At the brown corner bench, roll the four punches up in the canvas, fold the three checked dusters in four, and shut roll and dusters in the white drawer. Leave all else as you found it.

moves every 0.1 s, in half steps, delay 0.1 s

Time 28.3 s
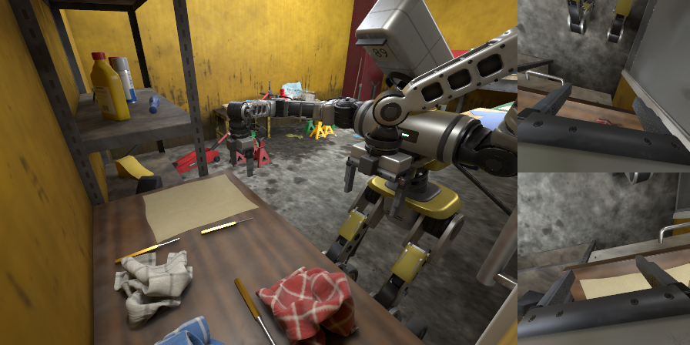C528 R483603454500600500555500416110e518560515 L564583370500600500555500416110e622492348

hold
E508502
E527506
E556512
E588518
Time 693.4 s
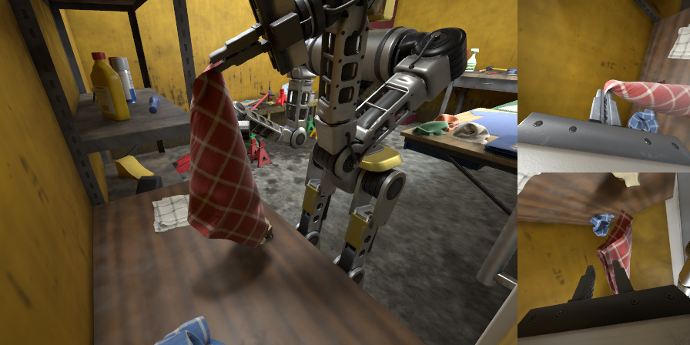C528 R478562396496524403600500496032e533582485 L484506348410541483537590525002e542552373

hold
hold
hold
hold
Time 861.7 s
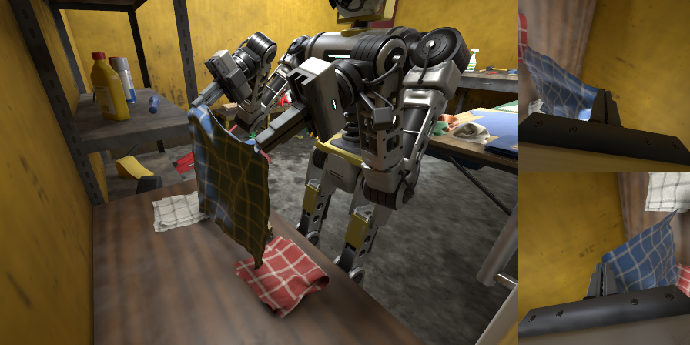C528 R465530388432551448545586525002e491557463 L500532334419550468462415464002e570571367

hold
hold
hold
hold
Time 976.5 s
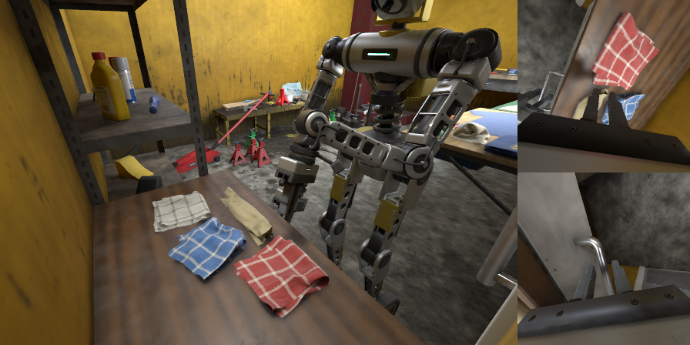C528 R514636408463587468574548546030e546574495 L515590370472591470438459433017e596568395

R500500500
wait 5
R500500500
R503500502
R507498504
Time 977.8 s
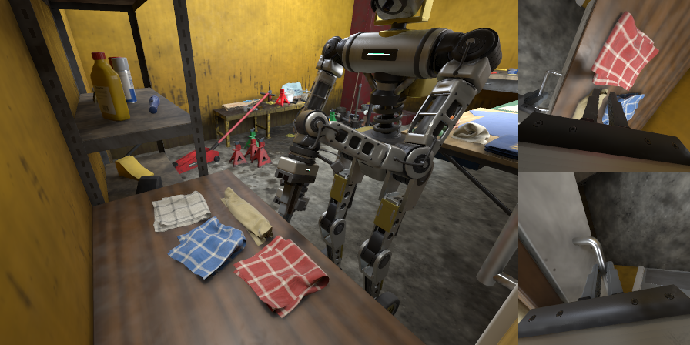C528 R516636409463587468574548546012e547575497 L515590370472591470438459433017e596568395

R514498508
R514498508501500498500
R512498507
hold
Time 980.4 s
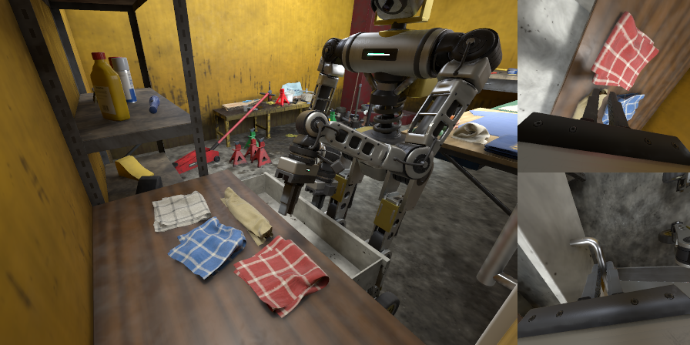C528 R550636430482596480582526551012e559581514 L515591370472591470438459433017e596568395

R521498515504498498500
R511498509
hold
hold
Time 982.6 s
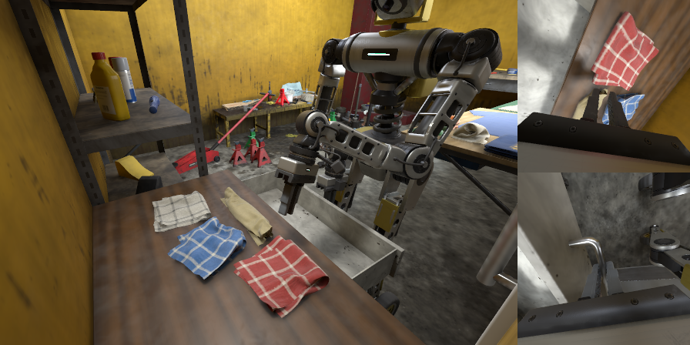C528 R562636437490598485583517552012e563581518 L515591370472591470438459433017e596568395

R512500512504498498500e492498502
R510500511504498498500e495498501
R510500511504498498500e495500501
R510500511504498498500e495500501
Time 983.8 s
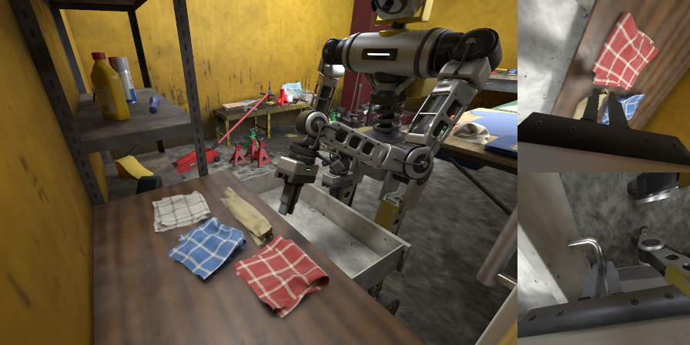C528 R569636441495599488584511553012e561581520 L515590370472591470438459433017e596568395

R509502512e495500501
R509502512504498498500e495498501
R511502513505498496500e495498501
R511502513e496498500
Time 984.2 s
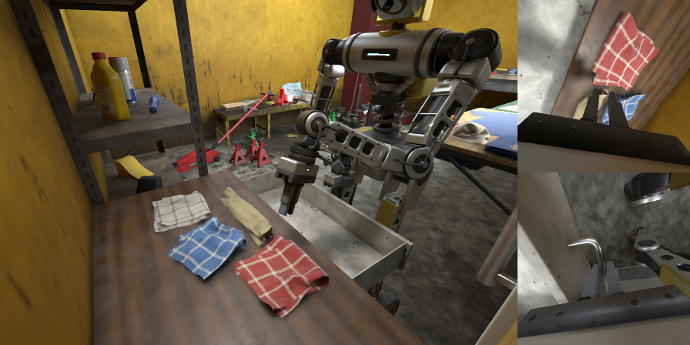C528 R571636443497599488584509553012e560580520 L515590370472591470438459433017e596568395

R509502512505498499500e496498500
R509502512505496499500e494498499
R509502512505496499500e493500500
R511502513e495500501
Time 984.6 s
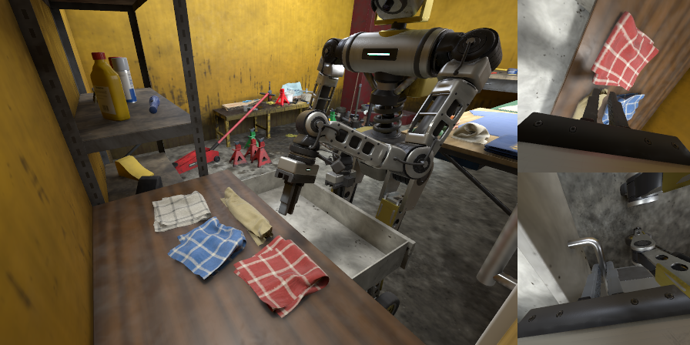C528 R573636444498599490584507553012e559580520 L515590370472591470438459433017e596568395

R511502513505498499500e495498501
R509502512507498497500e496498500
R509502512e494498499
R505502510
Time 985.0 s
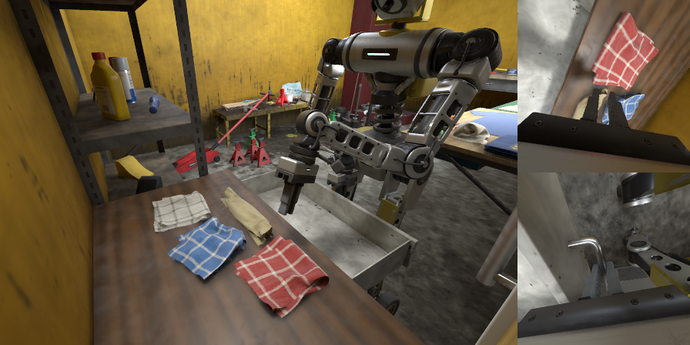C528 R575636445500600491584505553012e559580521 L515590370472591470438459433017e596568395

R504502509504496498500
hold
hold
hold
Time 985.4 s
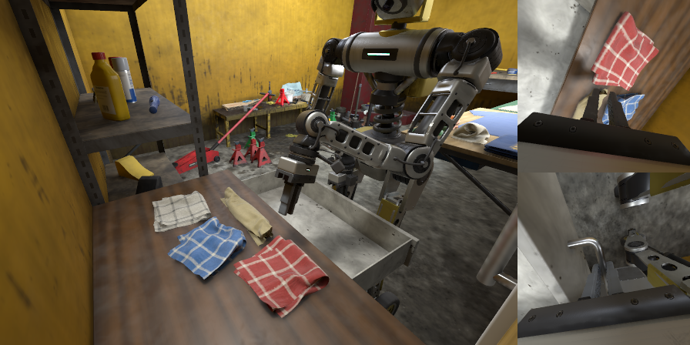C528 R577636446502600491585503553012e558580521 L515590370472591470438459433017e596568395

R500500500500500500500
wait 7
R500500500500500500516
hold
hold
hold
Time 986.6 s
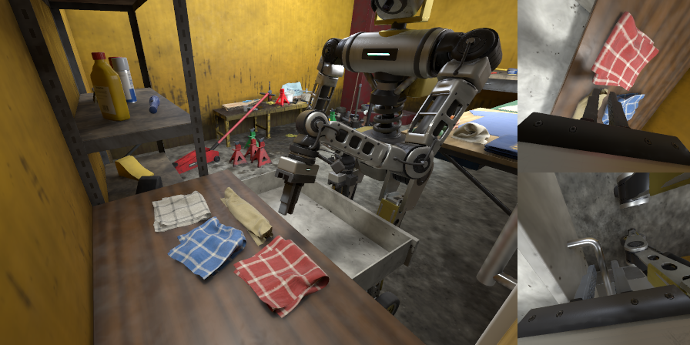C528 R577636446502600492585503553028e559580521 L515590370472591470438459433017e596568395

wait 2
R498478503502496504500
R495452504501496505500
R495428501499498506500
R494414499499500506500
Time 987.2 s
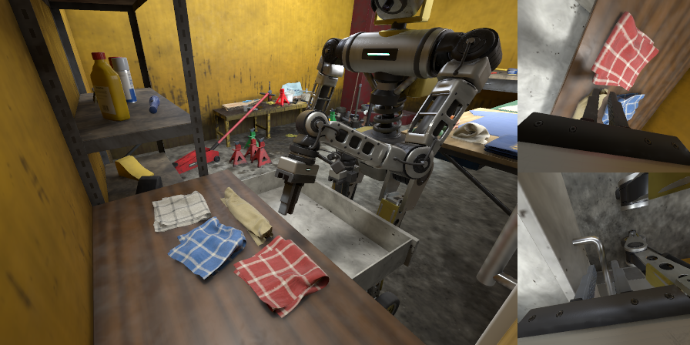C528 R576630447500600492584505555028e558580521 L515590370472591470438459433017e596568395

R492418498498498508500
R488430497496498507503 L500500500501502498505
R475444494495500509500 L499502502504504498500
R459454491495502511500 L499502506505508496505
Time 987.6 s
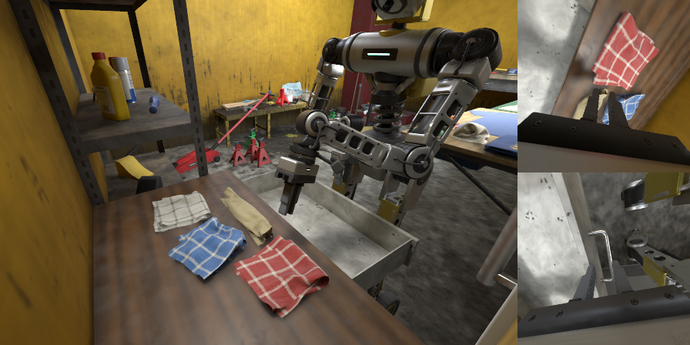C528 R574612446494599489582511555031e555579517 L515590371473592471437460433022e596568395

R439460489495500511500 L498504511505510496500
R421462487494500513505 L499504513506510494505
R406466485494500513500 L498506515506510494500
R398470480495500511500 L497506517506510494505
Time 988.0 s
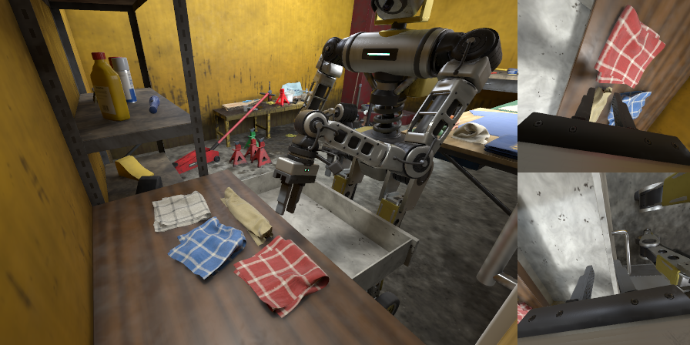C528 R559603444485598485581521554036e546576516 L514591373474594477431465437032e595567395

R393474479495500511500 L497508517505510496500
R394480478494502513505 L497508517507510497504
R399486478495502511500 L500508516508508495500
R406492478496500507504 L500506512506508494504
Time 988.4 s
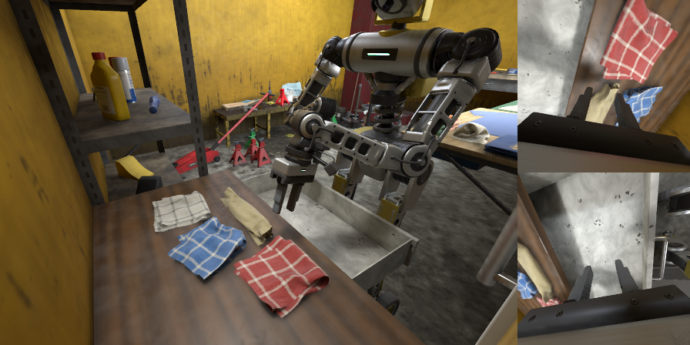C528 R539598440477596482579529553041e538572515 L514593376476595482426470440041e594567395

R410496478501500503500 L501506510503506495500
R416500477504500498504 L501506510503504495504
R419500476506500494500 L500506507503504495500
R419500476507500493504 L500506507503504495504
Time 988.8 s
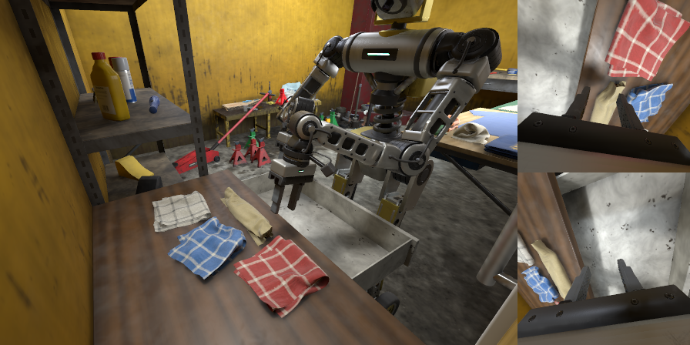C528 R516597434476596483579529553049e529566511 L514594379479597487422475443049e593566395

R418500473507500493500 L500508507501504494500
R418500473506500494503 L501508505501504494503
R418500473506502494500 L501508505503504495500
R421500473506502494500 L504508505503504495500
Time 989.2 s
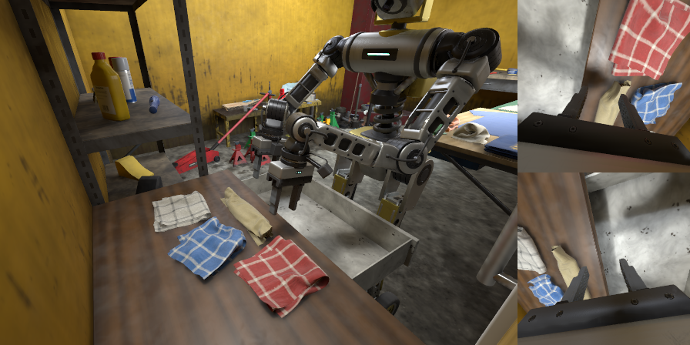C528 R500597429481597487580523555056e524561505 L514596380483598488419479445056e592565395

R436500475505500496500 L502506504
R455498482504500498500 L501504503501502498500
R476498493
R492500498500500500503 L500500500501500498503
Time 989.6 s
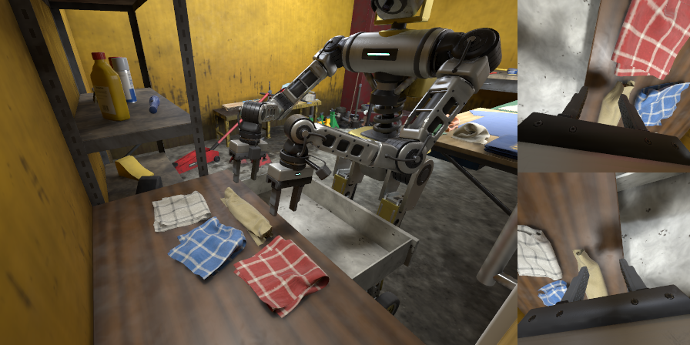C528 R486597424485599492582517555056e520553494 L514597381485598491417482446056e591565396

hold
R500500500
hold
hold
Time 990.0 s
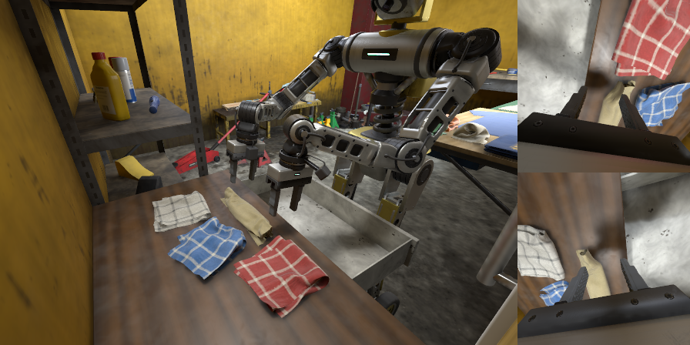C528 R485597423485599492582517555059e520553494 L514597381486599491417483446059e591564395

hold
hold
R501502503
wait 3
B501500500
B503500500
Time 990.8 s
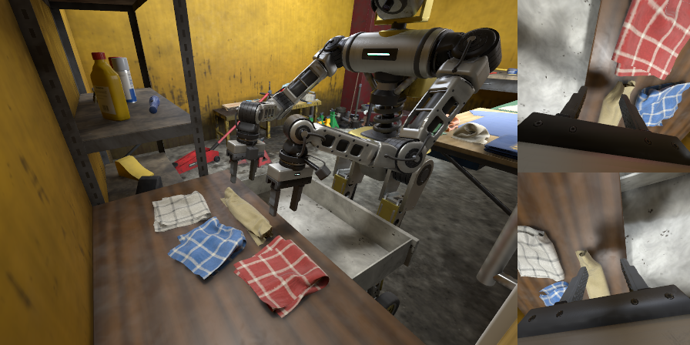C528 R485597424485599492582517555059e520554495 L514597381486599491417483446059e591564395

B506500500
B506500500
B504500500
L502500501
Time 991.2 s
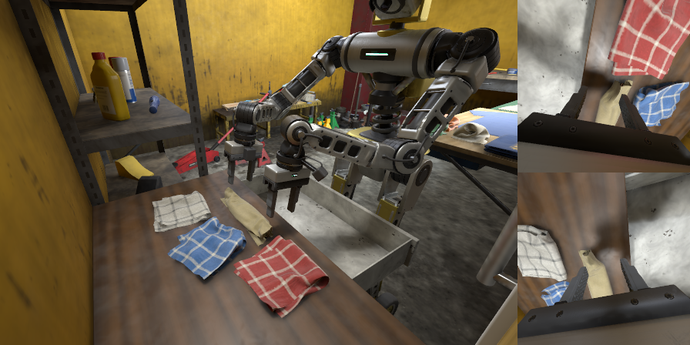C528 R483598423485599492582517555059e518554494 L512597380486599491417483446059e589564394

hold
B501500500
hold
B502500500
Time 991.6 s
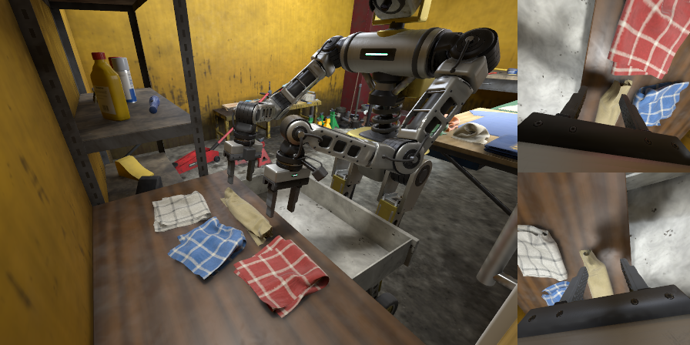C528 R483597422485599492582517555059e517554493 L512597380486599491417483446059e589564394

B503500500
B503500500
B503500500
B504500500
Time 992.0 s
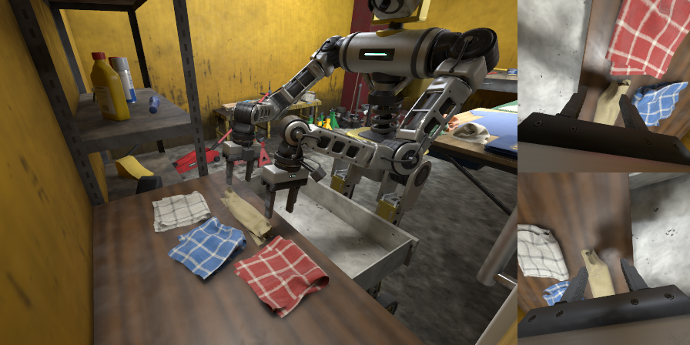C528 R482597422485599492582517555059e517554493 L511597379486599491417483446059e588564394

B504500500
B504500500
B505500500
B505500500
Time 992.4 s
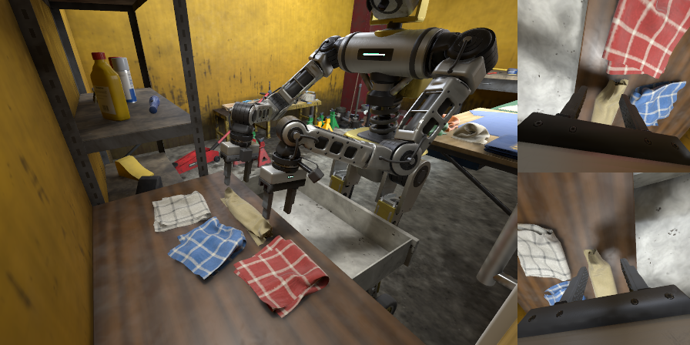C528 R480597421485599492582517555059e515554492 L510597378486599491417483446059e586564392

B505500500
B505500500
B505500500
B505500500
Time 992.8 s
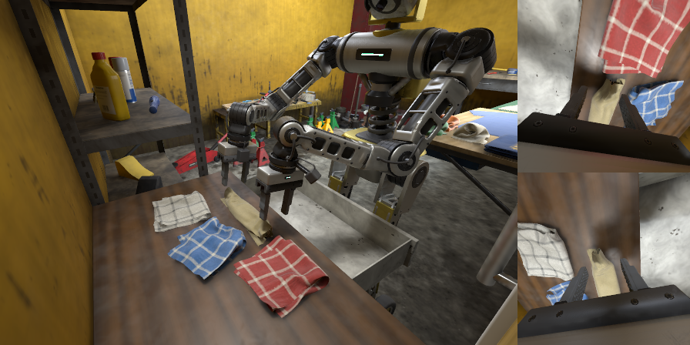C528 R479597420485599492582517555059e513554491 L508597377486599491417483446059e584564391

B506500501
B506500501
B505500500
B505500500
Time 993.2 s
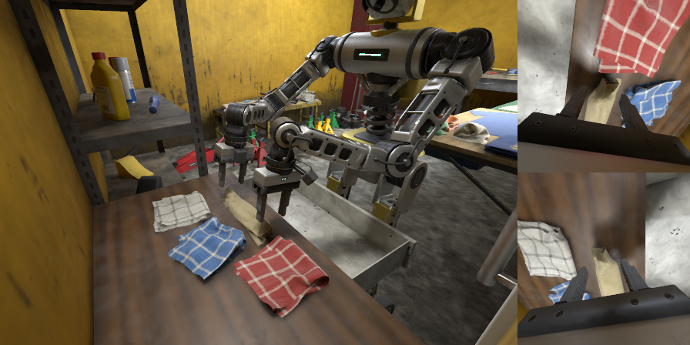C528 R477597418485599492582517555059e511554489 L506597376486599491418483446059e582564390

B505500500
B504500500
B504500500
B504500500
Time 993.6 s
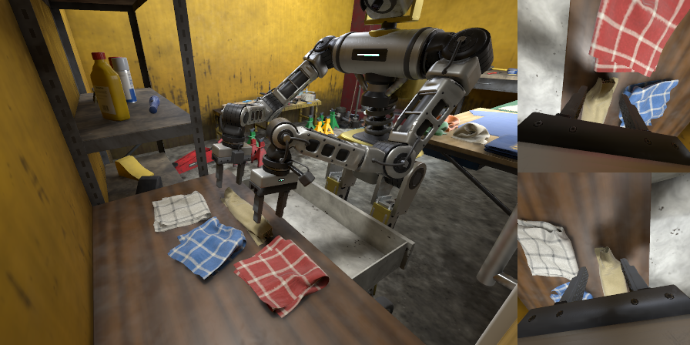C528 R475597417485599492582517555059e509554488 L504597375486599491418483446059e581564389

B504500500
B503500500
B503500500
hold
